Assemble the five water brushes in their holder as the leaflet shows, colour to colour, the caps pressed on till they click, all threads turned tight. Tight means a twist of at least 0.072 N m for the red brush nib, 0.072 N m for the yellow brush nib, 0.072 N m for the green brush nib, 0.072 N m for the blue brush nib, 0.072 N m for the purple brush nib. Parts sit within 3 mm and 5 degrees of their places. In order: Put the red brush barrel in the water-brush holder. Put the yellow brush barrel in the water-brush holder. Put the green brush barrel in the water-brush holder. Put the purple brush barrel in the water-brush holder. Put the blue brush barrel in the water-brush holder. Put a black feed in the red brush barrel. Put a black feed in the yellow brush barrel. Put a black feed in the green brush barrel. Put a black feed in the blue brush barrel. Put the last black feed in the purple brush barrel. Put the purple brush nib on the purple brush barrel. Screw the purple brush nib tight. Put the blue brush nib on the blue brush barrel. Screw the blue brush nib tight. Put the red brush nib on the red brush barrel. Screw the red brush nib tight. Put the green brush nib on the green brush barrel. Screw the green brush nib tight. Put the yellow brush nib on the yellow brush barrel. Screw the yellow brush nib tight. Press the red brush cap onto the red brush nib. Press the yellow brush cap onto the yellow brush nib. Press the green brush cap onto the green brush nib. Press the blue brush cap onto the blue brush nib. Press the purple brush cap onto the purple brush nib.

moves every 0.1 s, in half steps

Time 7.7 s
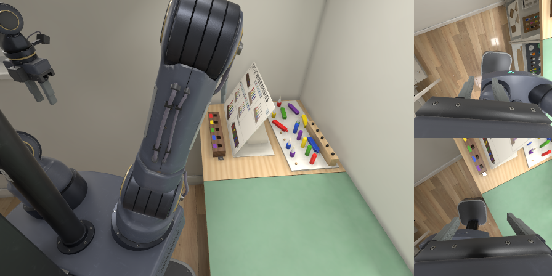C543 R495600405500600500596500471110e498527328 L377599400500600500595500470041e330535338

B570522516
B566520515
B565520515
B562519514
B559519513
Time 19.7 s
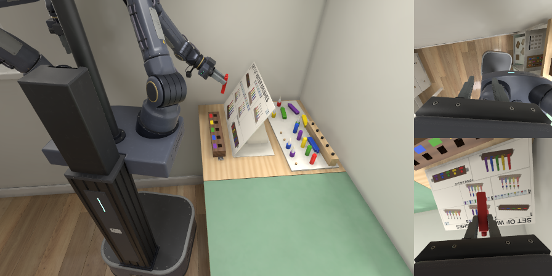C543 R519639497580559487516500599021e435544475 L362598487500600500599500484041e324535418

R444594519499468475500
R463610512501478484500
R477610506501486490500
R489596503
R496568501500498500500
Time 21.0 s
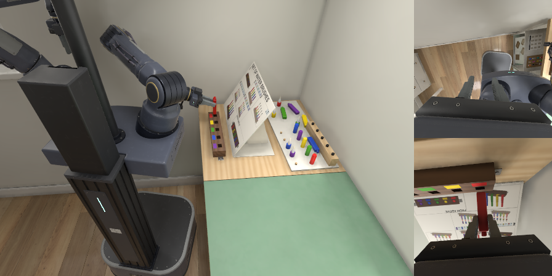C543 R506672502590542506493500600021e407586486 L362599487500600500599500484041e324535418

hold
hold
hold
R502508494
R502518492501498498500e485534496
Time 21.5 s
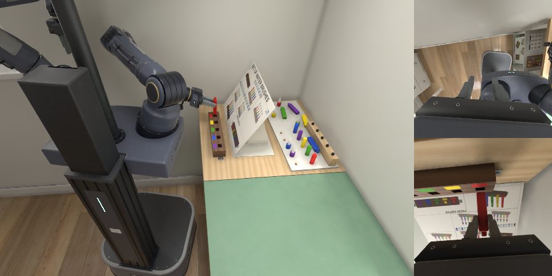C543 R507674502590542506493500600021e407587486 L362599487500600500599500484041e324535418

R502522494e485540496
R501520498
R501524498
R502530499
R502532499
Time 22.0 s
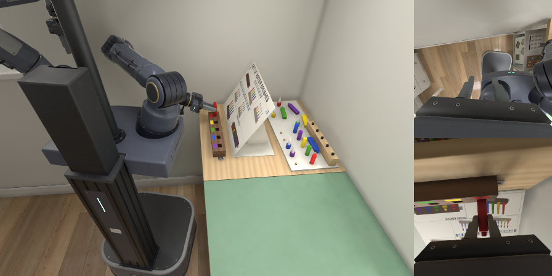C543 R507680502591541507492500600021e405595486 L362599487500600500599500484041e324535418

R501526496
R501516498
hold
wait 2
R501502498500500500513
hold
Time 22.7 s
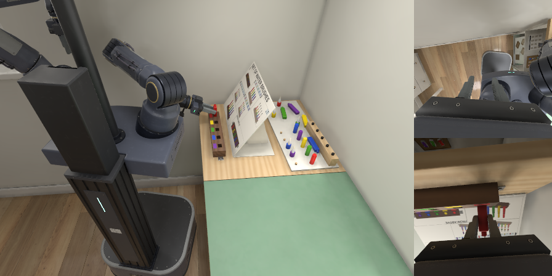C543 R507683502591541507492500600021e405599487 L362599487500600500599500484041e324535418

hold
hold
hold
hold
R492494498
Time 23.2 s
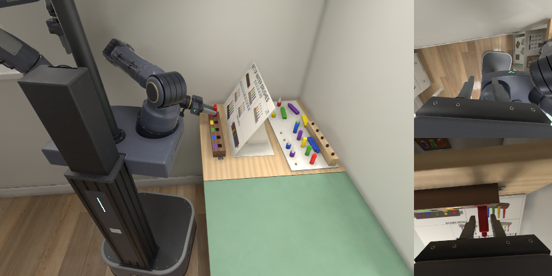C543 R507684501591541507492500600034e405599487 L362599487500600500599500484041e324535418

R478486496
R464480494499502502500
R459476492499504502500
R469466485500512506506
R487450473502524515500
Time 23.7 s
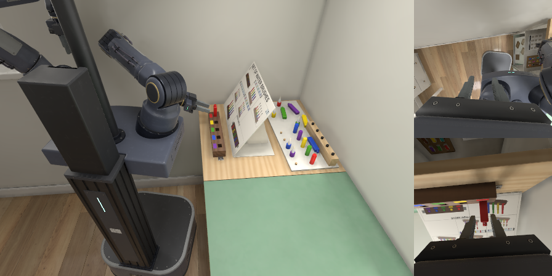C543 R498678500590543504496500600034e406587485 L362599487500600500599500484041e324535418

R509438461502538521500
R529436448504546524500 L503498497
R551446438504546524500
R570464429505542520500
R580484425508538521500
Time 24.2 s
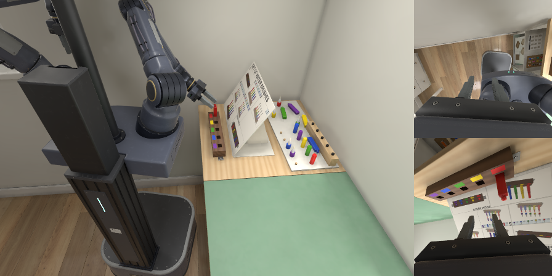C543 R508664486575561474533500594040e435557488 L362599487501600500599500484041e324535418

R577500426513536529500
R563504439515530529500
R544498456514520523500
R522494475511512513500
R508496488
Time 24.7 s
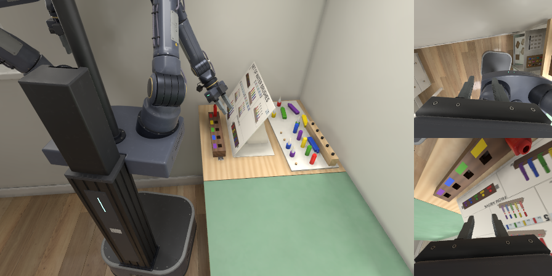C543 R522664473553578466554500584040e463545484 L363598486500600500599500484041e324535418

R501498496
hold
hold
hold
B500499501
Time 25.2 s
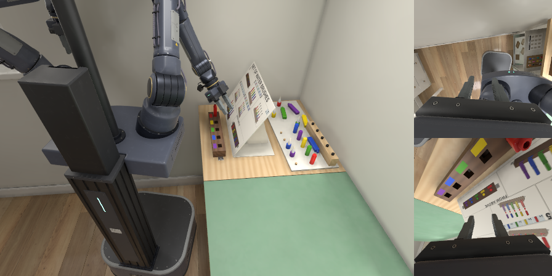C543 R522664472552578466555500584040e463545484 L362598487500600500599500484041e324535418

B499493511
B497484526
R503500497499500502500 B495477538
B495477537
B497486522
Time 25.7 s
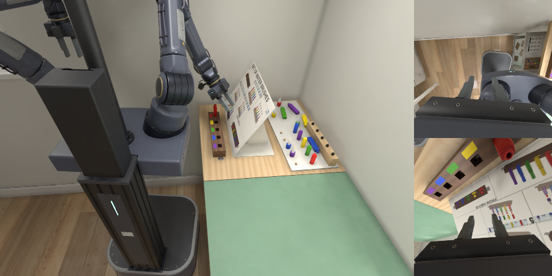C543 R525664480555579471546500589040e466545486 L365598478500600500600500494041e332535407

hold
hold
R496498500
hold
hold
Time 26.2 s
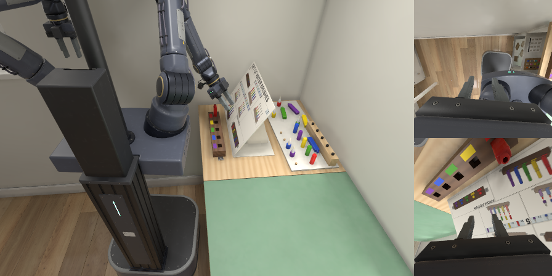C543 R525664481555578472545500589040e466545486 L364598478500600500600500494041e334535406

R501476498
R501450498
R504418500502504501500
R509396499502508501500
R514384502505516504500
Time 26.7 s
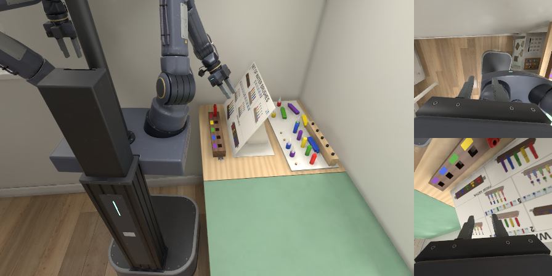C543 R525648481554579471548500588040e472532469 L364598478500600500600500494041e334535406

R524384503509524510500
R541394510517538518500
R561410514524550521500
R583426519529552520500
R599444516529546518500
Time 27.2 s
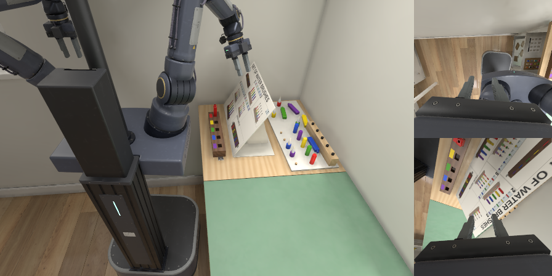C543 R541621485528592472578496563040e490526444 L365598478500600500600500494041e334535406

R612458515529536514500
R617470515525528508500
R618480513522520505500
R621488510522516505500
R623498506523518503500
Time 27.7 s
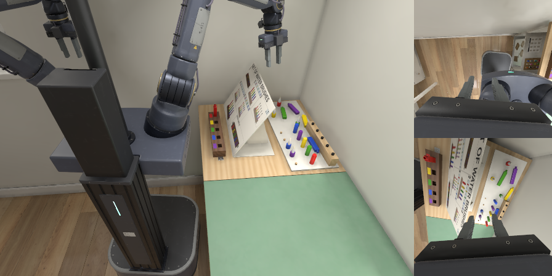C543 R572615488515598488590491542040e499531455 L365598478500600500600500494041e334535406

R621510504523522503500e564552556
R617526500525526502500e571558544
R613542494529532499500e578560527
R601564485532538496500e573556512
R582582484530542495500
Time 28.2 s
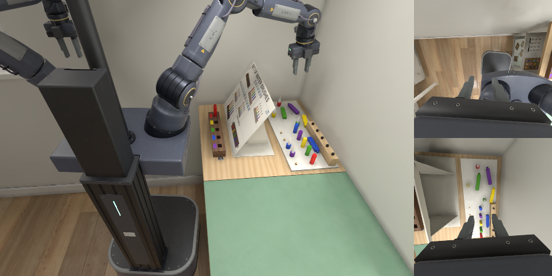C543 R601627487514599508598485512040e518546464 L365598478500600500600500494041e334535406

R565598490524536495500
R552610499517526494500
R542616508513516494500
R535618514508512497500
R530618516503508497500
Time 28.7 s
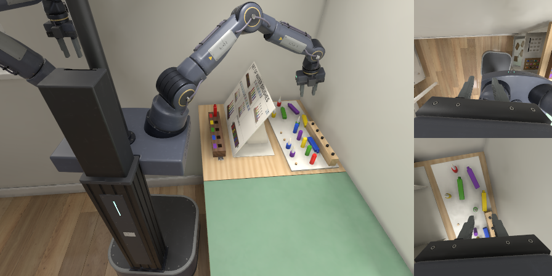C543 R615656488520597517598482491040e532563467 L365598478500600500600500494041e334535406

R527618518503506497500
R527616518e536594517
R525608519502502496500e530594516
R517588518
R510562513
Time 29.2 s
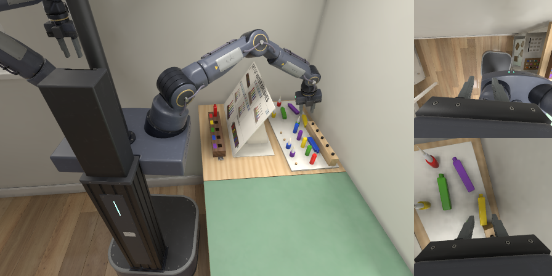C543 R621681492522596518597480489040e541586471 L365598478500600500600500494041e334535406

R504530506
hold
R498498499
hold
hold
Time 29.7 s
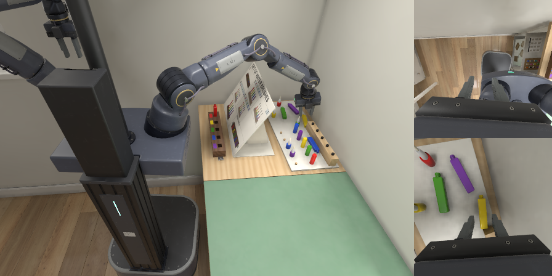C543 R622686493522596518597480489040e542590471 L365598478500600500600500494041e334535406

hold
R496496498
R494494498
hold
hold
hold
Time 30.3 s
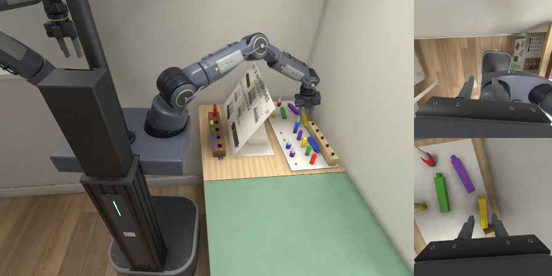C543 R621685493522596518597479489040e542589471 L365598478500600500600500494041e334535406

R500512504
R505526509
R507534509
R508534507501500498500
R506530507
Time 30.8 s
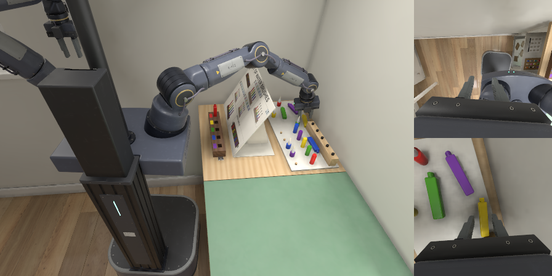C543 R623693496523596518597479489040e543597471 L365598478500600500600500494041e334535406

R505524504501500498475
R502514501
R500504500
hold
R498498499
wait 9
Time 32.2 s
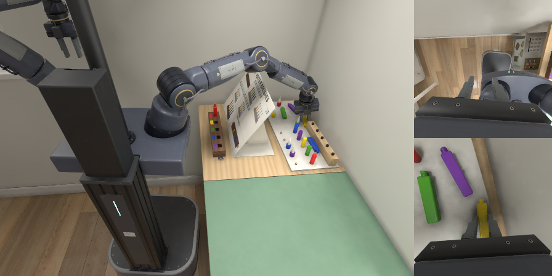C543 R624696496523596518597479489023e544601470 L365598478500600500600500494041e334535406

R498476499
R498450499502500501500
R497414501502500501490
R494392500501502503500
R491376501504504502500e477416504
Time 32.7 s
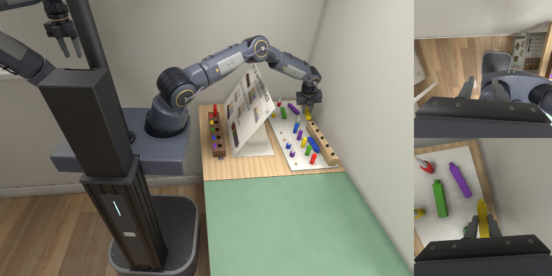C543 R624684496523596519597479488023e542589470 L365598478500600500600500494041e334535406

R488368502506506502500
R484368507508508501500
R479368509511510500500
R469372511515516500500
R459372516520522497500
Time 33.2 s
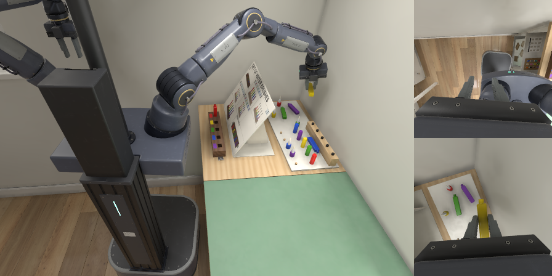C543 R619647499524594525596481477022e533565468 L365598478500600500600500494041e334535406

R442384526530532495500e423394482
R428400533539542490500
R419418534543548485500
R413430534545548479500
R413444527541544478500
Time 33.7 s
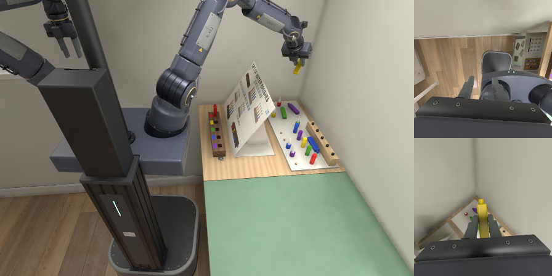C543 R601622507547577543578486439022e510538458 L365598478500600500600500494041e334535406

R412452525538540475500
R419464519533532472500
R423470514529528471500
R426476513526524467500
R419480513525522465500
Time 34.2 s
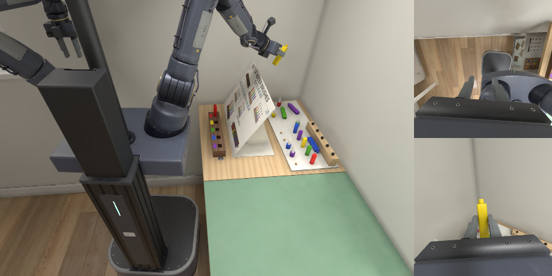C543 R579613512576548544553493416022e500529444 L365598478500600500600500494041e334535406

R415486509526520463500
R408494499525520460500
R399504487522520461500
R389514476520520461500
R388524463516520466500
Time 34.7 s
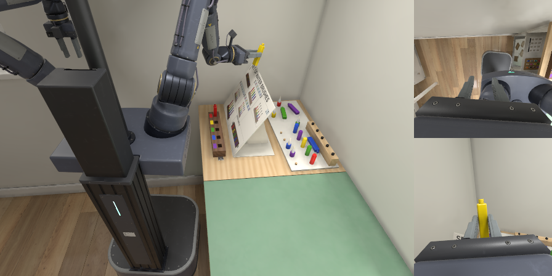C543 R556612511592515536537497407022e494533464 L365598478500600500600500494041e334535406

R387534454513522468500
R392540448509522473500
R393548444507520477500e391592615
R398560442505520483500e355604597
R407570443504518484500e353614576
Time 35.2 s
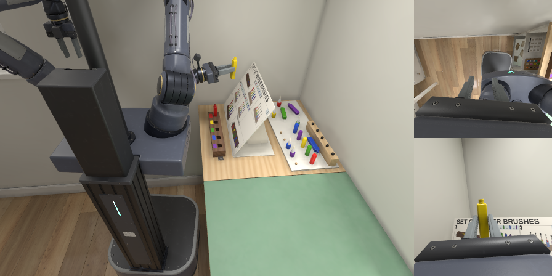C543 R525624498597487519519499402022e467554494 L365598478500600500600500494041e334535406

R423588450503516488500e366630558
R441604459503514493500e402638545
R455620467502510494500
R469626476501508498500
R483626484
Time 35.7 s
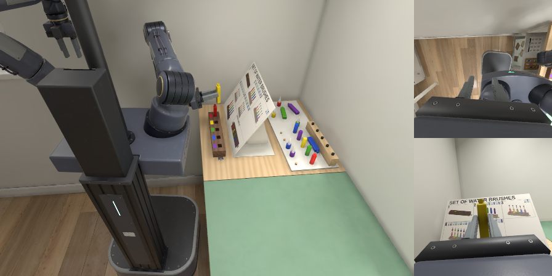C543 R509652488597478509509500400022e444590506 L364598478500600500600500494041e334535406

R489622489501504503500
R495600491
R500572496
R501536498
R501510498
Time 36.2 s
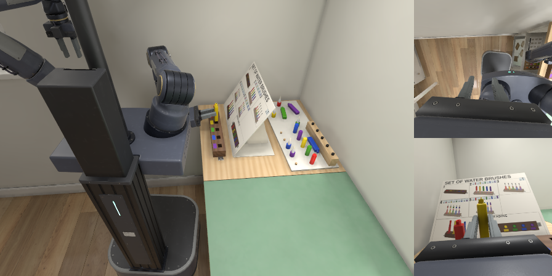C543 R507674487597479507507500400022e442613507 L364598478500600500600500494041e334535406

R501500498
hold
hold
hold
R503500499
hold
R503500497
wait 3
R501508498
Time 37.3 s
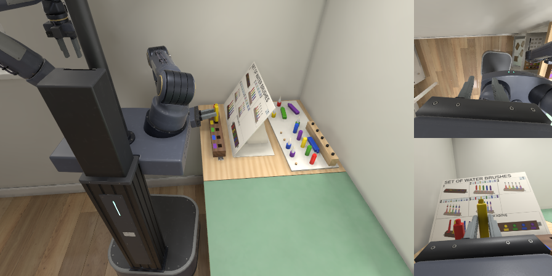C543 R507675487598479507508500400022e442613507 L364598478500600500600500494041e334535406

R500518500501500498500
R500522500
R501522498
R501524498500500500490
R501528498500500500490
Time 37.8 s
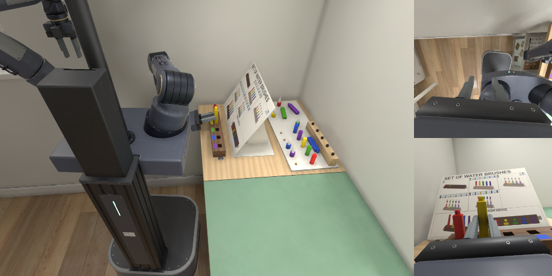C543 R507681487597478507507500400021e443619507 L364598478500600500600500494041e334535406

R501530498500500500490
R502528496
R502516496
hold
hold
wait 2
